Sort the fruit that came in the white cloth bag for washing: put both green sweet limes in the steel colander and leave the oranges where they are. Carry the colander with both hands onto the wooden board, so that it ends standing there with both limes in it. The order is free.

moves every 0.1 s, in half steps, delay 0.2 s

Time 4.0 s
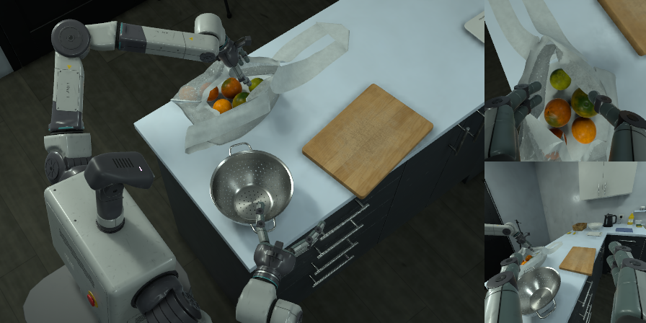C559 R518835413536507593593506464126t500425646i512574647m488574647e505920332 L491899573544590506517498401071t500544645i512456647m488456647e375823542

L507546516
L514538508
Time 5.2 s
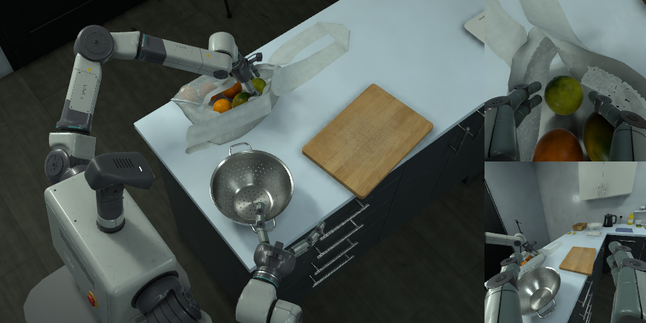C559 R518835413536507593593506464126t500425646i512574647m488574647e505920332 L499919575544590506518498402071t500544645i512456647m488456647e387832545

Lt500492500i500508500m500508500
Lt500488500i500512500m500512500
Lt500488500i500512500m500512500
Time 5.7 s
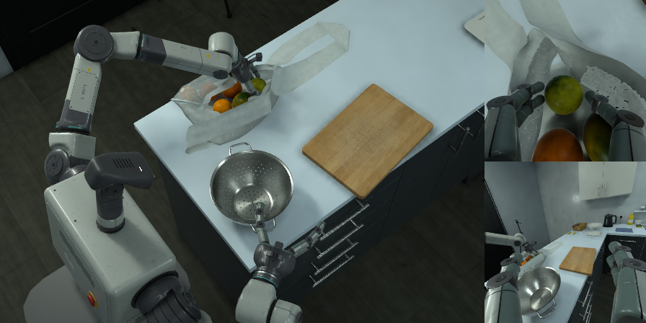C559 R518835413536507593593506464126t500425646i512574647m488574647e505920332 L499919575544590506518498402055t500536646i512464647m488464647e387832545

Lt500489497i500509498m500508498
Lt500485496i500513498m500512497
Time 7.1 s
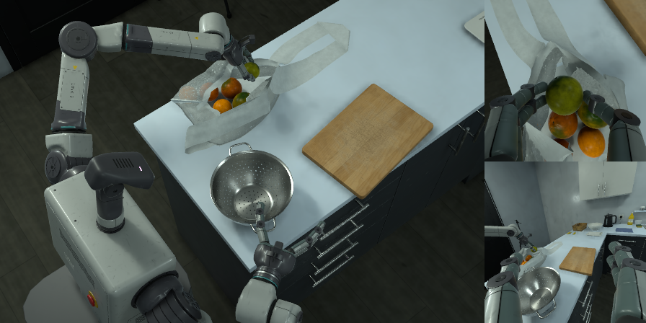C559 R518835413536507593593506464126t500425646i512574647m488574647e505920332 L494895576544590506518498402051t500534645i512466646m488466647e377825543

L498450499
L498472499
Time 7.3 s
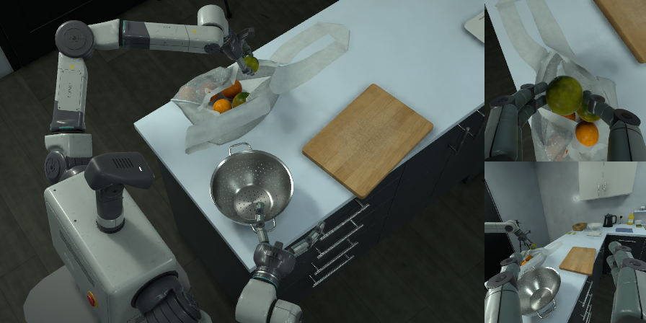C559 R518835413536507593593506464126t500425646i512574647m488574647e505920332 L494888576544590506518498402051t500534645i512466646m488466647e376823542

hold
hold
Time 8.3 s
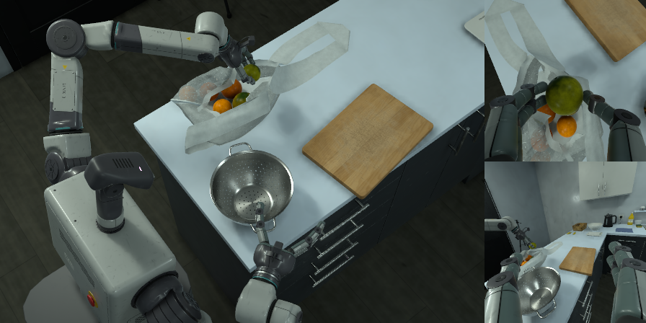C559 R518835413536507593593506464126t500425646i512574647m488574647e505920332 L495883555547588503510499400051t500534645i512466646m488466647e372819540

L503496391500512496500
L503496391499514495500e509488492
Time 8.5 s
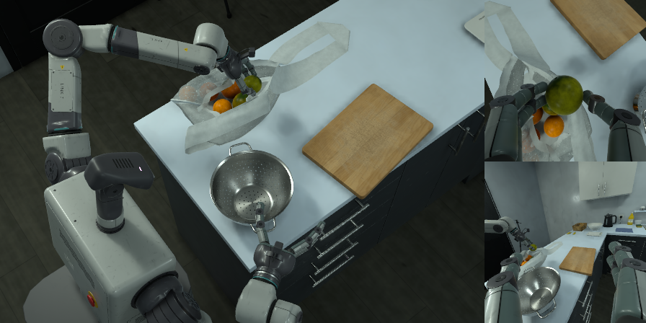C559 R518835413536507593593506464126t500425646i512574647m488574647e505920332 L496883544548588502506499400051t500534645i512466646m488466647e372817538

L502496393498514496500e511506504
L504496394499512497500e517504503
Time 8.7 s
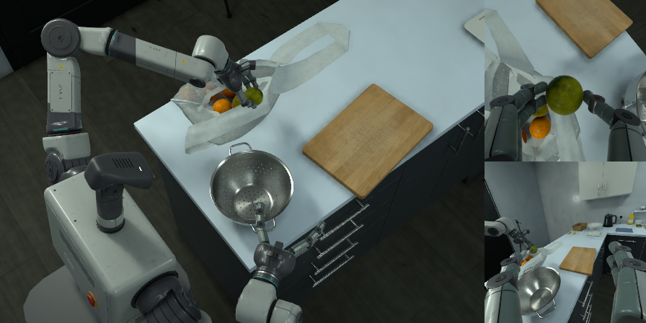C559 R519835413536507593593506464126t500425646i512574647m488574647e505920332 L497883532550587499501499400051t500534645i512466646m488466647e372815537

L504498394500512496500e522504501
L503496395499512495500e524504502
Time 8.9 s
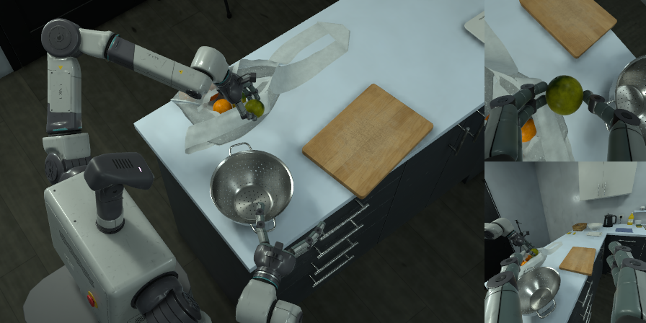C559 R518835413536507593593506464126t500425646i512574647m488574647e505920332 L497883521550586497496499400051t500534645i512466646m488466647e373816537

L502496393499512495500e530508504
L502496393500514496500e537506500
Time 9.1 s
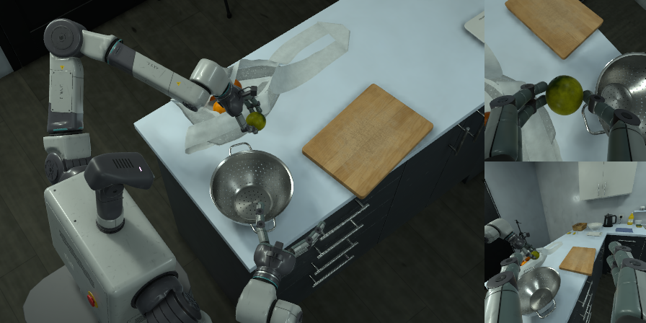C559 R519835413536507593593506464126t500425646i512574647m488574647e505920332 L498883510552585495492499400051t500534645i512466646m488466647e375816537

L501498394500514496500e544510500
L502496393499512495500e548512500
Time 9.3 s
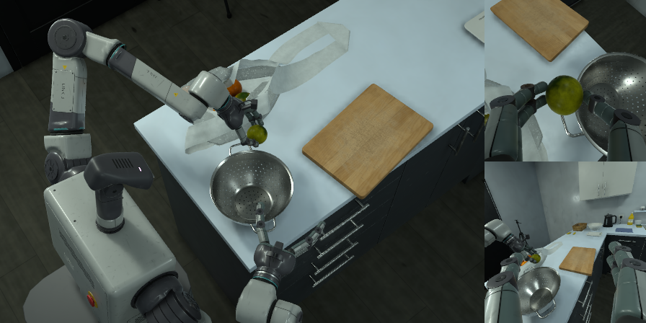C559 R518835413536507593593506464126t500425646i512574647m488574647e505920332 L499883498553585493488499401051t500534645i512466646m488466647e379816537

L504496394499512495500e554518503
L503496403500512496500e554510494
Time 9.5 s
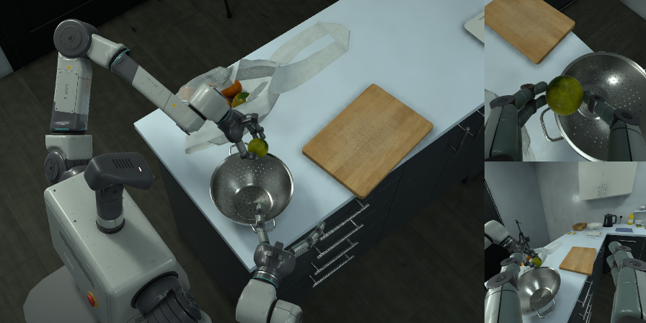C559 R519835413536507593593506464126t500425646i512574647m488574647e505920332 L499883487554584490483500401051t500534645i512466646m488466647e384817537

L501496410500510496500e552508491
L499496430499508497500e543516497
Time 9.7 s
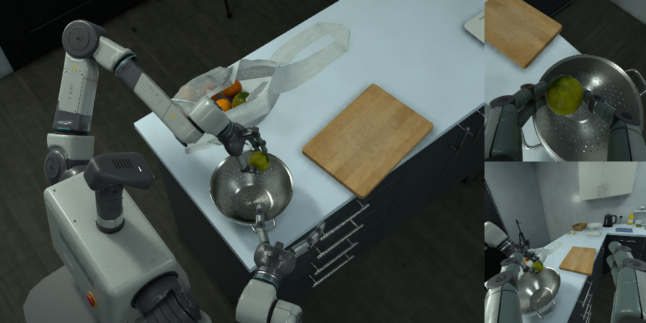C559 R519835413536507593593506464126t500425646i512574647m488574647e505920332 L500883476554583488479500402051t500534645i512466646m488466647e389818537

L500496449498506496500e536522502
L500496477499504497500e520514502
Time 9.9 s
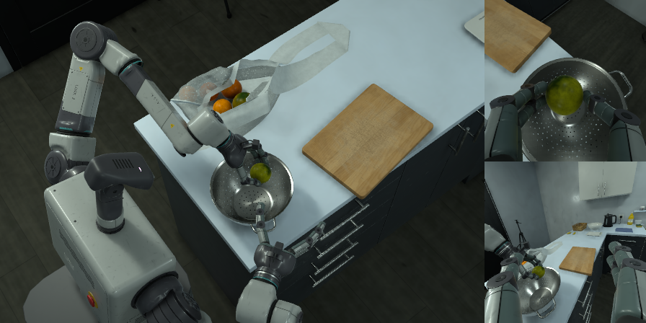C559 R519835412536507593593506464126t500425646i512574647m488574647e505920332 L500883468555583487476501403051t500534645i512466646m488466647e394819536

L497498494
hold
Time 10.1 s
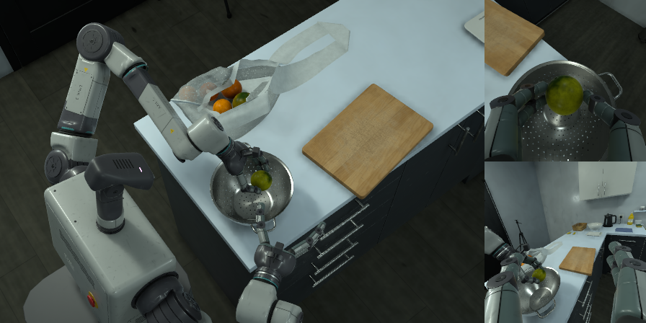C559 R519835412536507593593506464126t500425646i512574647m488574647e505920332 L501883465555582486475501403051t500534645i512466646m488466647e396820536

hold
hold
hold
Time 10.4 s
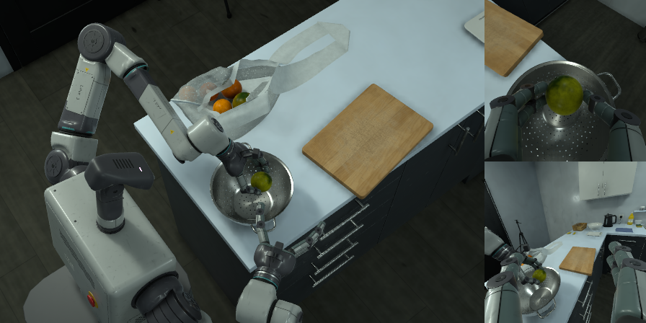C559 R519835412536507593593506464126t500425646i512574647m488574647e505920332 L501883465555582486474501403051t500534645i512466646m488466647e396821536

L500522500e513522510
L502552501e524544519
L502576501e532566525
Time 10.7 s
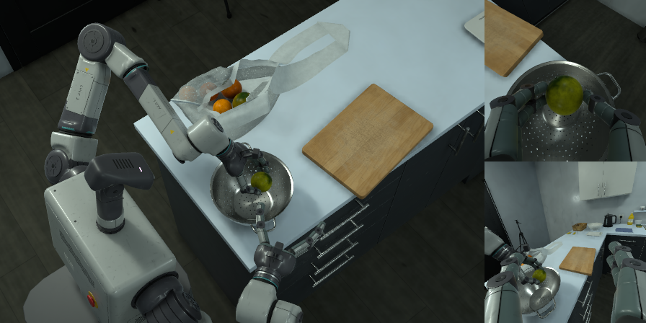C559 R518835412536507593593506464126t500425646i512574647m488574647e505920332 L501884465556582486474501403051t500534645i512466646m488466647e397822537

L503584502e533578526
L503578499e534580522
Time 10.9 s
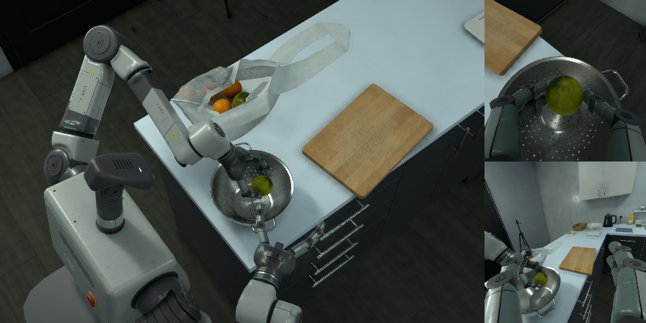C559 R519835412536507593593506464126t500425646i512574647m488574647e505920332 L502892465555582486474501403051t500534645i512466646m488466647e400828539

L501562498e525574517
L501548498e514560515
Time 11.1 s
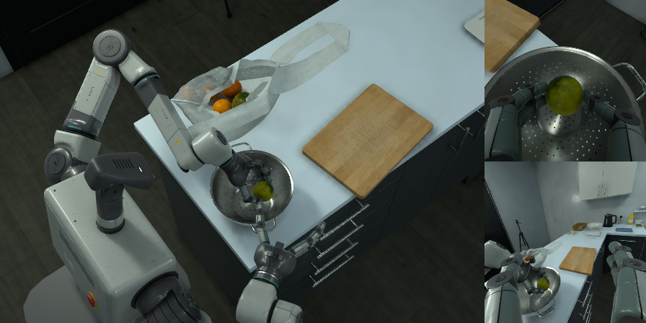C559 R519835413536507593593506464126t500425646i512574647m488574647e505920332 L502901465555582486474501403051t500534645i512466646m488466647e404837542

L500538500e510550510
L497538501e509550508
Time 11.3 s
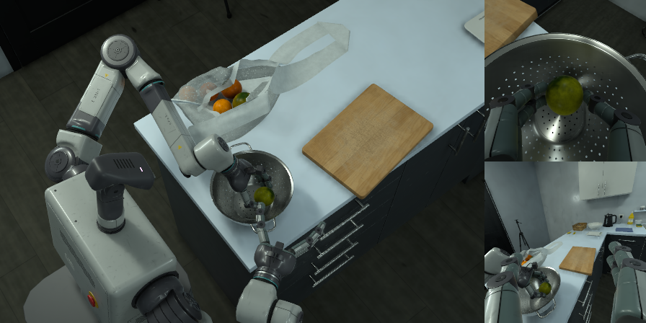C559 R519835413536507593593506464126t500425646i512574647m488574647e505920332 L503907465555582486474500403051t500534645i512466646m488466647e406843543

L500534500t500489498i500508499m500508499e507546508
L500520500t500496500i500503500m500503500e508532502
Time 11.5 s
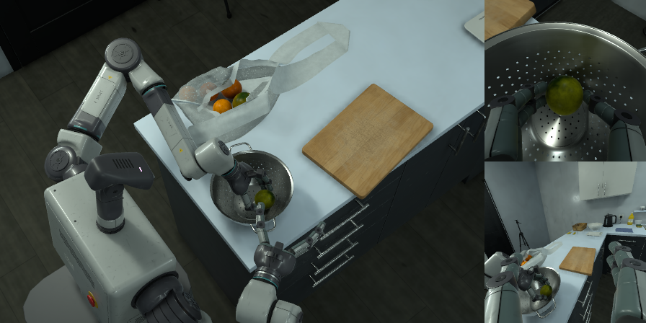C559 R518835412536507593593506464126t500425646i512574647m488574647e505920332 L503911465555582486474500403051t500534645i512466646m488466647e407848544

Lt500501500i500499500m500499500
Lt500501500i500499500m500499500
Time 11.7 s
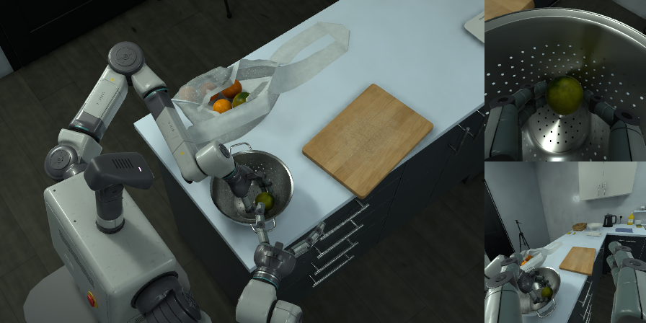C559 R519835413536507593593506464126t500425646i512574647m488574647e505920332 L503914465556582486474500403051t500534645i512465647m488466647e407852544

Lt500501500i500498500m500498500
Lt500502500i500498500m500498500
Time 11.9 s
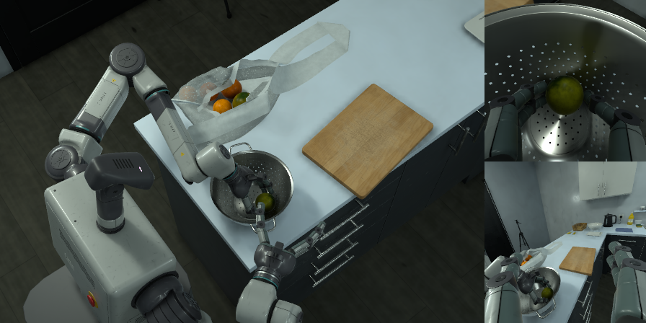C559 R519835412536507593593506464126t500425646i512574647m488574647e505920332 L503914465555582486474501403055t500536646i512464647m488465647e407852544

Lt500506500i500494500m500494500
L497498501t500507500i500494500
Lt500505500i500497500
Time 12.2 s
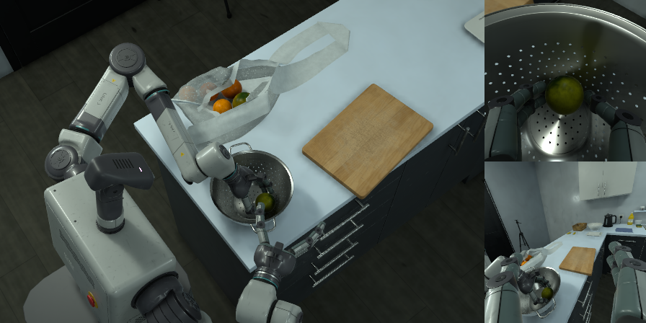C559 R519835412536507593593506464126t500425646i512574647m488574647e505920332 L503914464555582486474501403057t500537646i512463647m488463647e407852544

Lt500502500
L497494501
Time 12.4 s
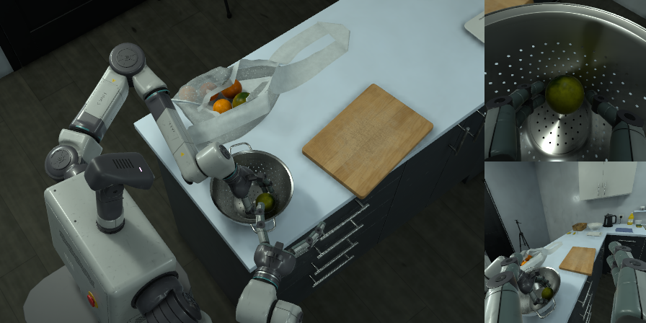C559 R519835413536507593593506464126t500425646i512574647m488574647e505920332 L503914465555582486474501403066t500542646i512459647m488460647e407852544

L495472501e496470495
L493448500e488442493
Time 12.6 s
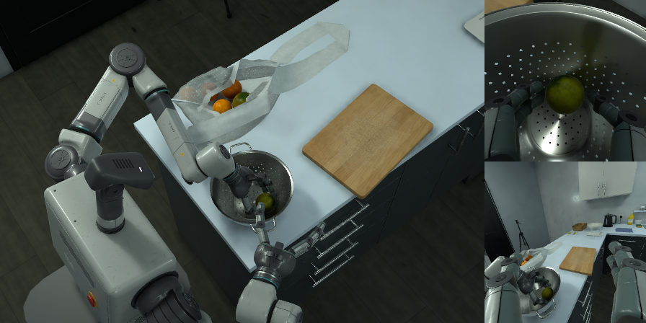C559 R519835413536507593593506464126t500425646i512574647m488574647e505920332 L503914465555582486474500403067t500543646i512458647m488459647e407852544

L493428500e481424489
L492422502e478430490
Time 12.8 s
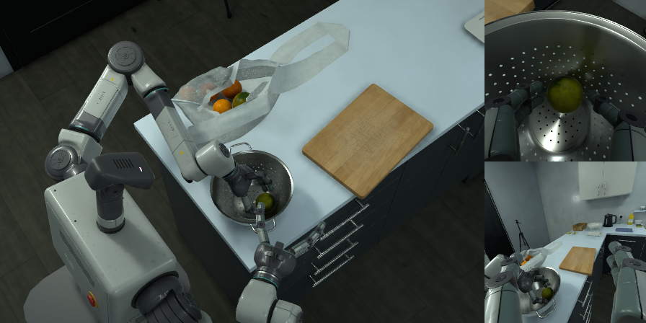C559 R519835413536507593593506464126t500425646i512574647m488574647e505920332 L503909465556582486474501403067t500543646i512458647m488459647e406846544

L492408502496506502500
L491404508495512504500t500503500i500497500m500497500
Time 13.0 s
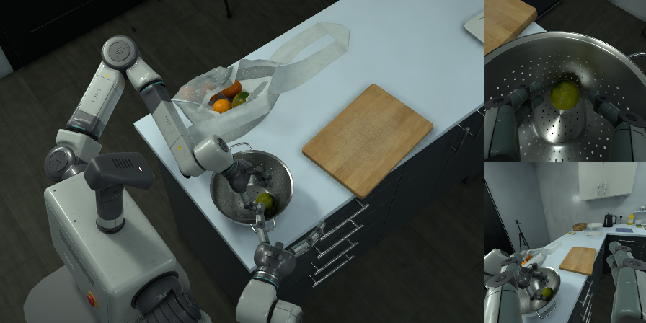C559 R518835412536507593593506464126t500425646i512574647m488574647e505920332 L502901465556582486474501403067t500543646i512458647m488459647e404838542

L488402525495516504500t500508500i500492500m500491500e457476507
L482414547494518506500t500512500i500487500m500487500e449496517
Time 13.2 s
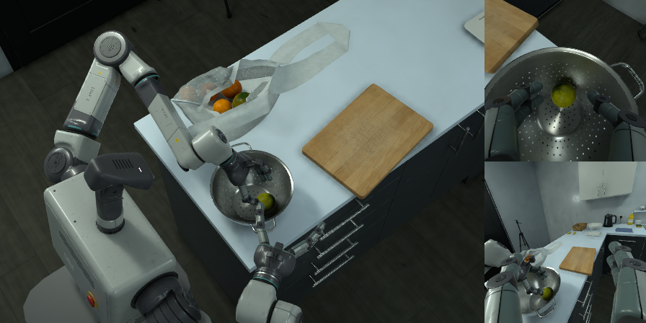C559 R519835412536507593593506464126t500425646i512574647m488574647e505920332 L502891465554582482470498404068t500543646i512458647m488458647e400833542

L477446575494518506500t500510500
L473474598494516506500e429514523
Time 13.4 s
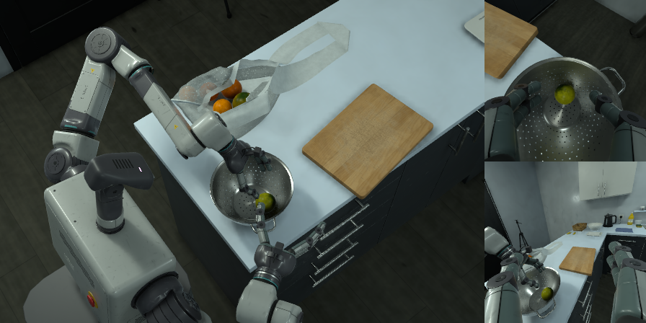C559 R519835412536507593593506464126t500425646i512574647m488574647e504920332 L500882469551583477464496407082t500550646i512451647m488451647e394832543

L471492606494516506500e432520521
L473496607494518506500e440518516
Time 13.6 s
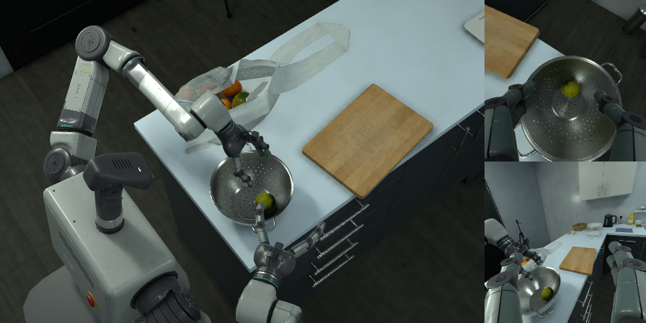C559 R518835413536507593593506464126t500425646i512574647m488574647e505920332 L497879479548583472459493409092t500555646i512446647m488446647e387834546

L473496607494518506500e449518512
L474496605495516504500e460518509
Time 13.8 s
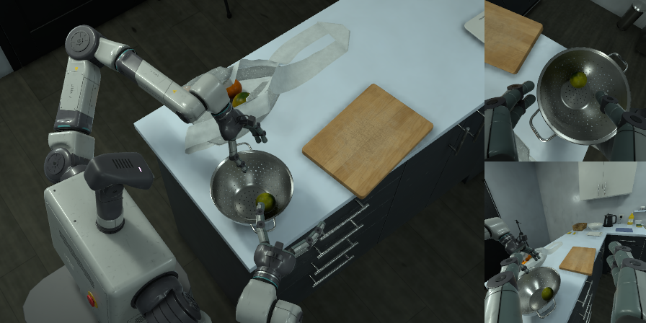C559 R519835413536507593593506464126t500425646i512574647m488574647e505920332 L495879491545583467453490412093t500555646i512446647m488446647e380836548

L474498605495516504500e467508504
L474496605494518506500
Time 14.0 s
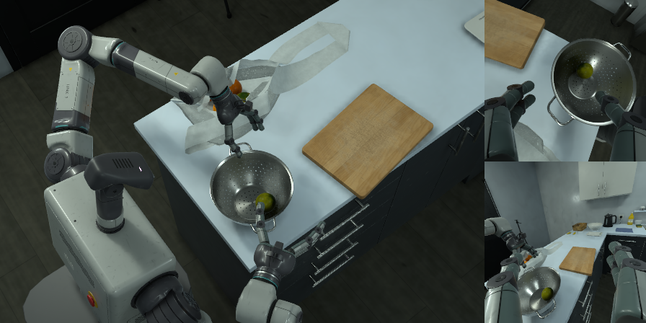C559 R518835413536507593593506464126t500425646i512574647m488574647e505920332 L492879502541583463448488415093t500556646i512445647m488445647e374838549

L472496604494518506500
L473498607496516507500
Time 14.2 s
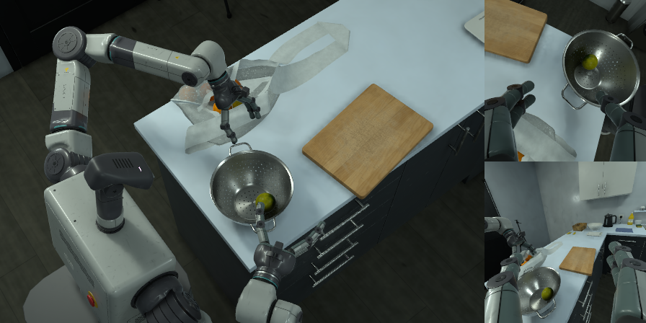C559 R518835413536507593593506464126t500425646i512574647m488574647e505920332 L489879513537583458443485419093t500556646i512445647m488445647e371839549

L473498607497516505500
L474496605495518504500e518518506
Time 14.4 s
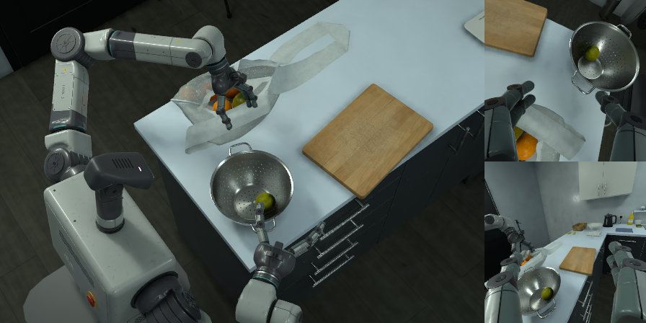C559 R518835413536507593593506464126t500425646i512574647m488574647e505920332 L486879524533583454439482423093t500556646i512445647m488445647e370840550

L475496603494518506500
L474498605494516506500
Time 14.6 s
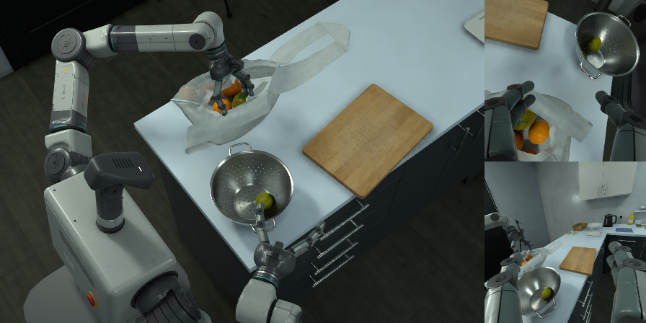C559 R518835413536507593593506464126t500425646i512574647m488574647e505920332 L483878535529582451434480427093t500556646i512445647m488445647e371842550

L475498599497516505500e542490495
L477498588497514505500e548486493
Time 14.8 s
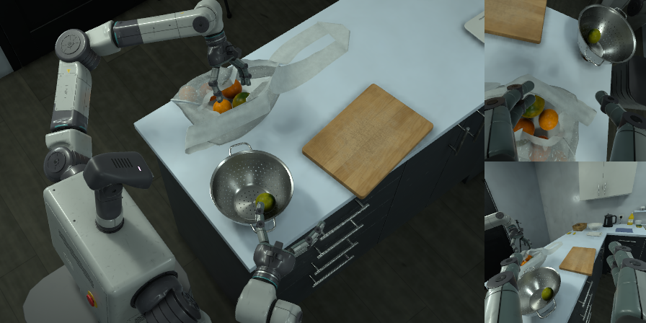C559 R518835413536507593593506464126t500425646i512574647m488574647e504920332 L481878546524581447431476432093t500556646i512445647m488445647e374843550

L481496568498512503500e543492493
L486496548498508503500e538502494
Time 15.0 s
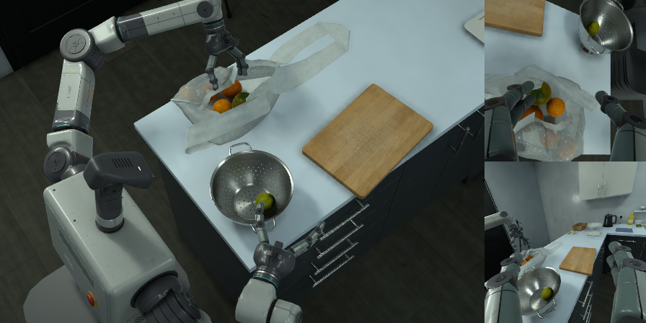C559 R518835413536507593593506464126t500425646i512574647m488574647e505920332 L478879556520581445427474436093t500556646i512445647m488445647e378841550

L490496524499504502500
hold
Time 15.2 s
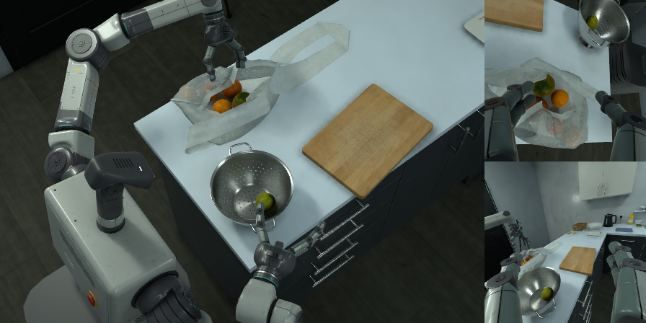C559 R519835413536507593593506464126t500425646i512574647m488574647e505920332 L477878562517580443426473439093t500556646i512445647m488445647e382841549

hold
L499496497
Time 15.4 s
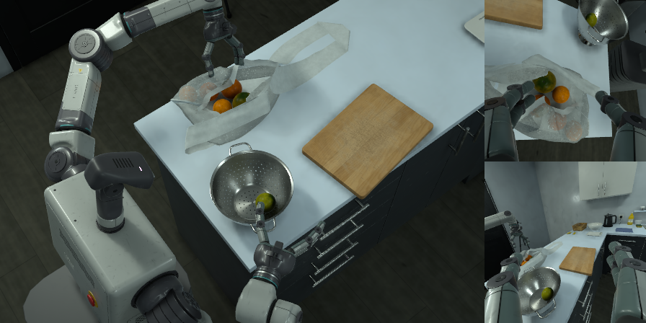C559 R518835413536507593593506464126t500425646i512574647m488574647e505920332 L476879563517580443425472440093t500556646i512445647m488445647e382842549

L500500500t500498500i500502500m500502500
L505520507t500494500i500503500
L509544512501500498500t500498500i500502500
